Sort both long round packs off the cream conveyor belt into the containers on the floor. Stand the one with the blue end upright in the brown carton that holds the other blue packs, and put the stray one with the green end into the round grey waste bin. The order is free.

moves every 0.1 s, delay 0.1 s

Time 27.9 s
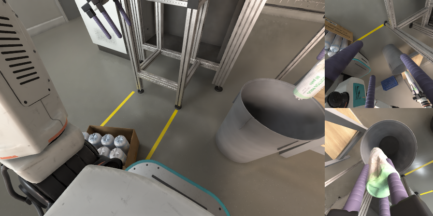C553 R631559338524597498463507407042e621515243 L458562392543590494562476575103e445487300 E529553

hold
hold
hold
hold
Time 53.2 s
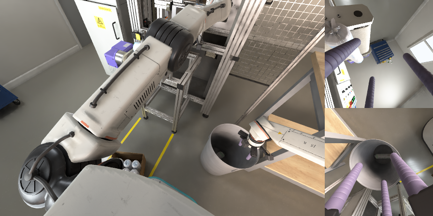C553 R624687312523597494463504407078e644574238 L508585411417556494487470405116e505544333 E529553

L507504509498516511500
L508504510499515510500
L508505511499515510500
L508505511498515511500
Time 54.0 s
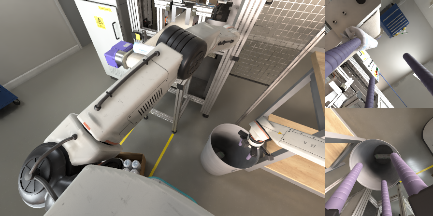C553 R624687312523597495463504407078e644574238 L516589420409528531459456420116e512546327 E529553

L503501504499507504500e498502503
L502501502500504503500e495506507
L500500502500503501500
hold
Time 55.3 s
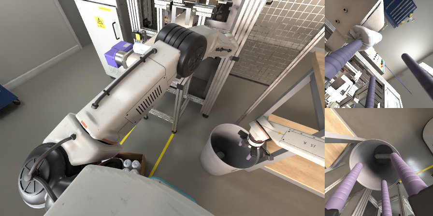C553 R624687312523597495463504407078e644574238 L517592424412521542453451426097e511544327 E529553

L483521507
L482522508
L483521508500500500500
L485519507
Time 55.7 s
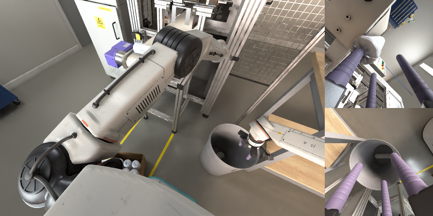C553 R624687312523597495463504407078e644574238 L511601427412521542453451426084e509547330 E529553

L489513504
L492507502
L496502500
hold
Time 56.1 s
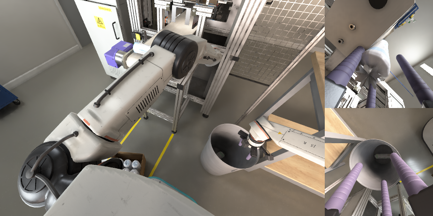C553 R624687312523597495463504407078e644574238 L507607429412521542454451426084e508550332 E529553

hold
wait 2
L498499500
L498499500500500500460
L498499499500500500460
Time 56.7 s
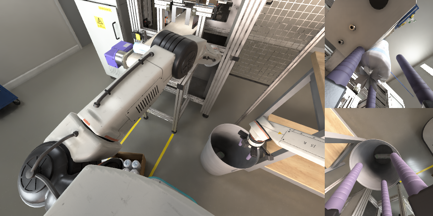C553 R624687312523597495463504407078e644574238 L507607429412521542453451426084e508550332 E529553

L498499499500500500460
hold
L499499499500500500474
hold
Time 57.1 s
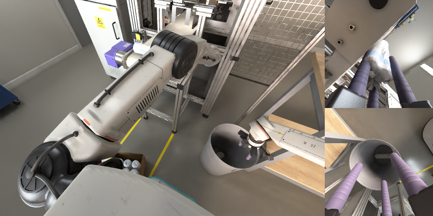C553 R624687312523597495463504407078e644574238 L506607429412521542454451426045e508550332 E529553

hold
hold
L498497499
L498493498
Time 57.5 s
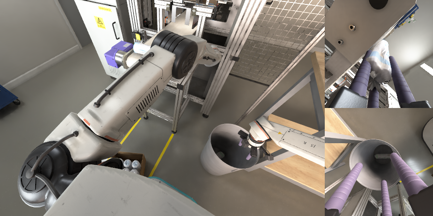C553 R624687312523597495463504407078e644574238 L507607429412521542454451426043e508550332 E529553

L497486497
L497479496
L495473494500501500500e494481497
L493470489499501500500
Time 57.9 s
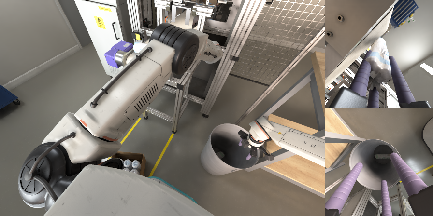C553 R624687312523597494463504407078e644574238 L506600428412521542453451426043e508545331 E529553

L489470483498501500500
L485473477496501501500
L481479471495501501500
L477487466493501501500e485464484
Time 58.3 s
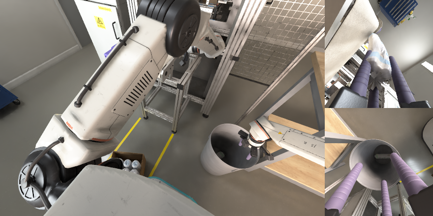C553 R624686312523597494463504407078e644574238 L501588420413522544452448430043e504528325 E529553

L474494461492502502500e482465484
L472501458491502502500e482469484
L472507458490502501500e481473486
L474513460489503499500e479478490
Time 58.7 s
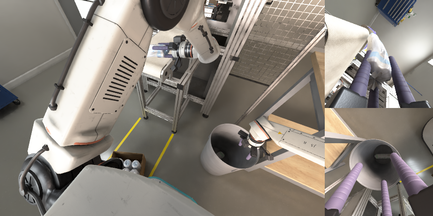C553 R624687312523597494463504407078e644574239 L491587403414525545450439439043e496511316 E529553

L477520464489504497500e476483495
L479527467489505496500e475488502
L482535470488506494500e473492509
L485542473487506492500e471498515
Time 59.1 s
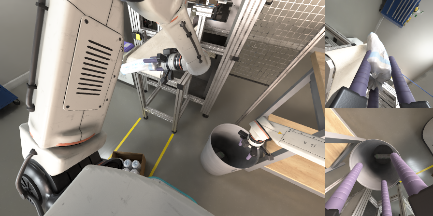C553 R624687312523597494463504407078e644574239 L482597388420536547443432454043e485501312 E529553

L486545476487507491500e469503519
L487547477487508491500e467506522
L488548476487509491500e466509524
L489548476487509490500e465513525
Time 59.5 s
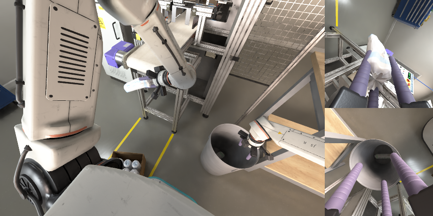C553 R624687312523597494463504407078e644574239 L476617377431555547430433475043e471501319 E529553

L489547476487508490500e464516525
L488547475486508490500e463520526
L488547475487509490500e462523525
L488547475487509490500e462526524
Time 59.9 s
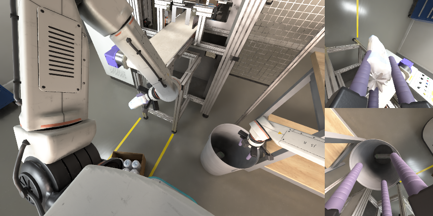C553 R624687312523597495463504407078e644574239 L472638366446573542419442498043e456508329 E529553

L487546475487509490500e460529522
L486544475488509490500e458532519
L485545473488509491500e456536517
L484544473487508491500
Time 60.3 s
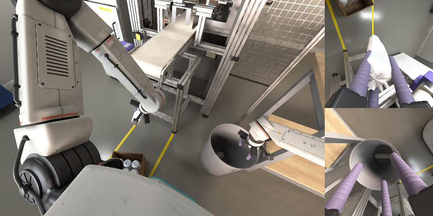C553 R624687312523597495463504407078e644574239 L466659355463587533412456519043e438520338 E529553

L483543473488508490500
L483542472488509490500e453538503
L483542472488509491500e453539499
L483542473488509491500
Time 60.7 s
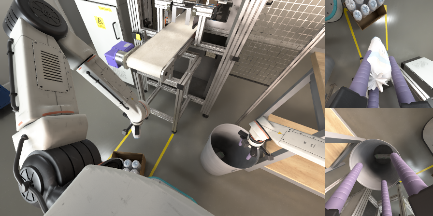C553 R624687312523597495463504407078e644574239 L459679343479596519411473537043e419536342 E529553

L483540474489508491500
L485536476490507491500
L487531479491507493500e480523495
L489525482493506494500
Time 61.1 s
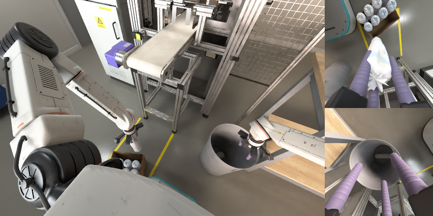C553 R625686312524597495463504407078e644574239 L453696332493600504414492551043e404550340 E529553

L492518487495504495500
L495511492496502497500
L497505494
hold
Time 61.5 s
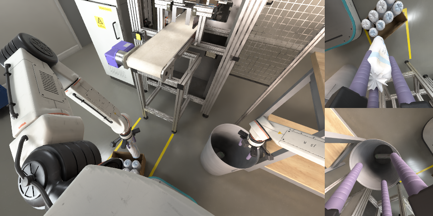C553 R625686312524597494463504407078e645574239 L450704328499600497417501556043e399556338 E529553

L500499499
hold
hold
hold
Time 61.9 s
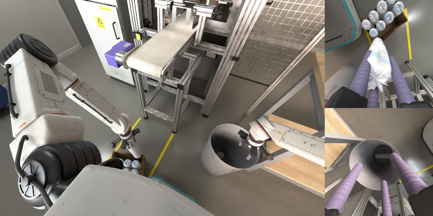C553 R625686312524597494463504407078e644574239 L450704327499600497417501556043e399557338 E529553

hold
L500499500
hold
L500499500
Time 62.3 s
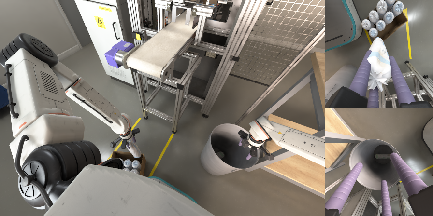C553 R625686312524597494463504407078e644574239 L450704328499600497417501556043e399557339 E529553

hold
hold
hold
hold
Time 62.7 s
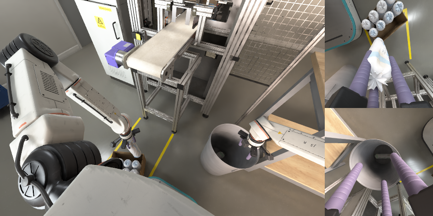C553 R625686312524597494463504407078e644574239 L450704328499600497417501556042e400556339 E529553

hold
hold
hold
hold
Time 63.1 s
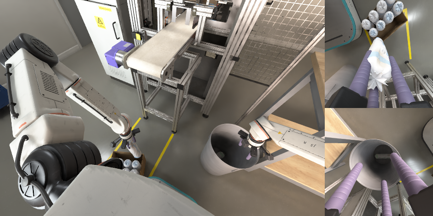C553 R625686312524597494463504407078e644574239 L450704328499600497417501556042e400556339 E529553

hold
hold
hold
hold
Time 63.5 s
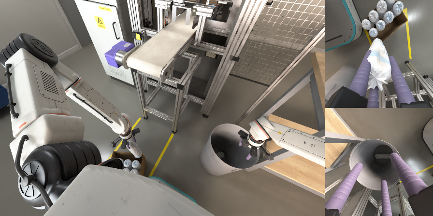C553 R625686312524597494463504407078e644574239 L450704328499600497417501556042e400556339 E529553

hold
hold
hold
hold
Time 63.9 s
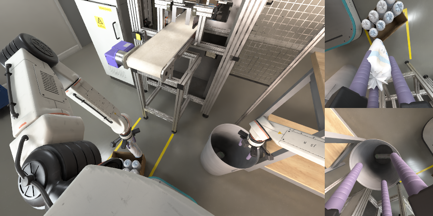C553 R625686312524597494463504407078e644574239 L450704328499600497417501556042e400556339 E529553

hold
hold
hold
hold
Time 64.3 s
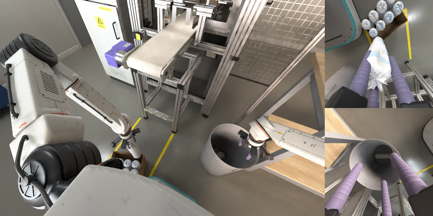C553 R625686312524597494463504407078e644574239 L450704328499600497417501556042e400556339 E529553

hold
hold
hold
hold
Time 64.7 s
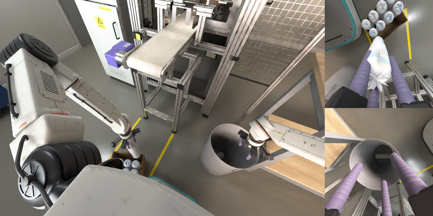C553 R625686312524597494463504407078e644574239 L450704328499600497417501556042e400556339 E529553

hold
hold
hold
hold
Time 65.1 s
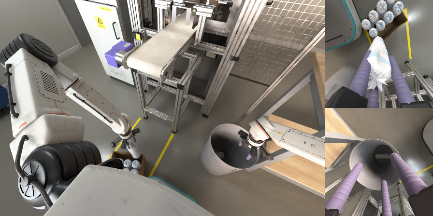C553 R625686312524597494463504407078e644574239 L450704328499600497417501556042e400556339 E529553

hold
hold
hold
hold
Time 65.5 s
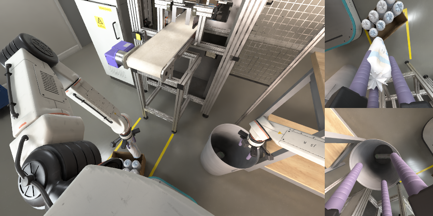C553 R625686312524597494463504407078e644574239 L450704328499600497417501556042e400556339 E529553

hold
hold
hold
hold
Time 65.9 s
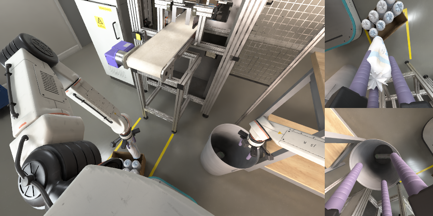C553 R625686312524597494463504407078e644574239 L450704328499600497417501556042e400556339 E529553

hold
hold
hold
hold
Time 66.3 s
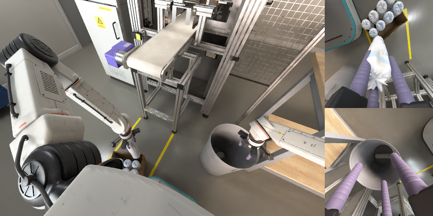C553 R625686312524597494463504407078e644574239 L450704328499600497417501556042e400556339 E529553

hold
hold
hold
hold
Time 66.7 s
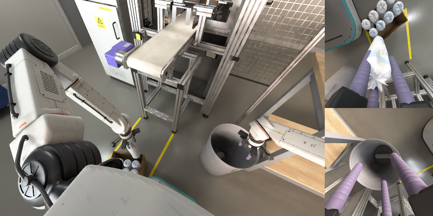C553 R625686312524597494463504407078e644574239 L450704328499600497417501556042e400556339 E529553

hold
hold
hold
hold
L500500500
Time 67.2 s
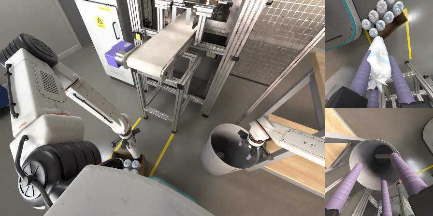C553 R625686312524597494463504407078e644574239 L450704328499600497417501556042e400556339 E529553

L500502501
L499504502
L499506502
L499510503500501499500
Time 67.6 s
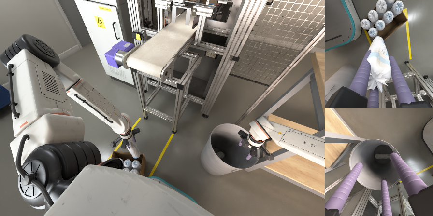C553 R625686312524597494463504407078e644574239 L449706329499600497417501556042e400557339 E529553

L498515503
L499520502500500500500e503519505
L499523502
L499524501
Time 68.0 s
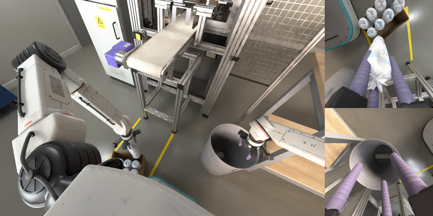C553 R625687312524597494463504407078e644574239 L449714330499600497417501556042e401563341 E529553

L500524500
L500520499
L500516499
L501510500
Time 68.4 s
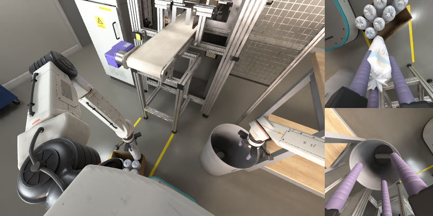C553 R625687312524597494463504407078e644574239 L449724330499600497417501556042e405572344 E529553

L500506500
L500502499
hold
hold
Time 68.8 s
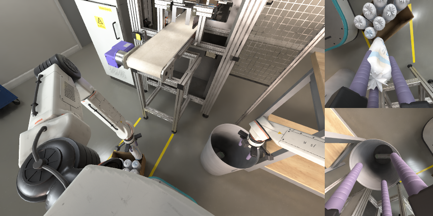C553 R625687312524597494463504407078e644574239 L449727330499600497417501556042e407575344 E529553

hold
hold
hold
hold
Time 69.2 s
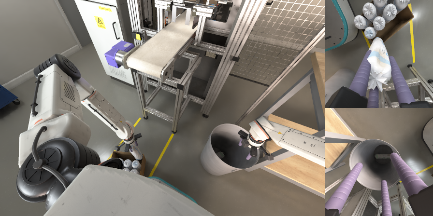C553 R625687312524597494463504407078e644574239 L449727330499600497417501556042e406575344 E529553

hold
hold
hold
hold
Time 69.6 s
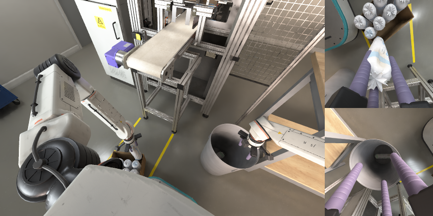C553 R625687312524597494463504407078e644574239 L449727330499600497417501556042e406575344 E529553

hold
hold
hold
hold
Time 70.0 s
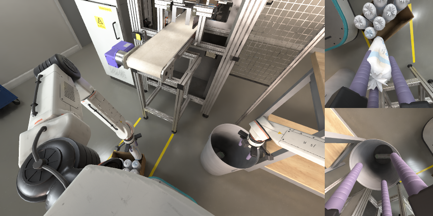C553 R625687312524597494463504407078e644574239 L449727330499600497417501556042e406575344 E529553

hold
hold
hold
hold
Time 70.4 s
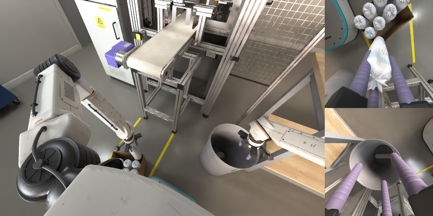C553 R625687312524597494463504407078e644574239 L449727330499600497417501556042e406575344 E529553

hold
hold
hold
hold
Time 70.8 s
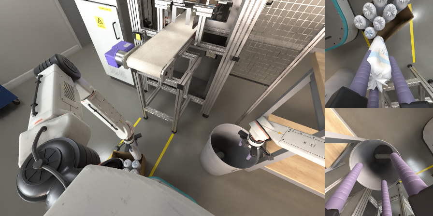C553 R625687312524597494463504407078e644574239 L449727330499600497417501556042e406575344 E529553

hold
hold
hold
hold
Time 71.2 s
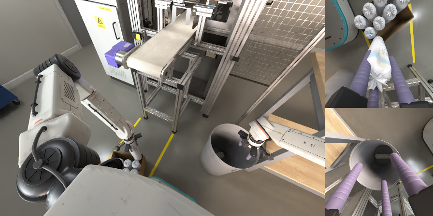C553 R625687312524597494463504407078e644574239 L449727330499600497417501556042e406575344 E529553

hold
hold
hold
hold
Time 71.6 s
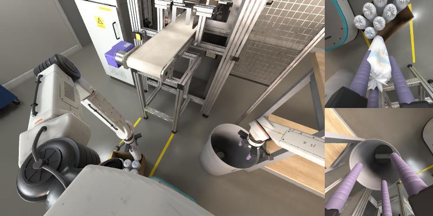C553 R625687312524597494463504407078e644574239 L449727330499600497417501556042e406575344 E529553

hold
hold
hold
hold
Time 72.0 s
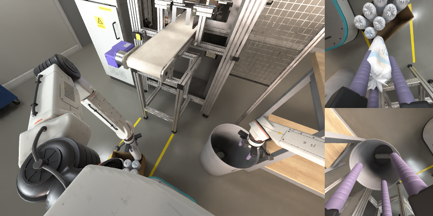C553 R625687312524597494463504407078e644574239 L449727330499600497417501556042e406575344 E529553

hold
hold
hold
hold
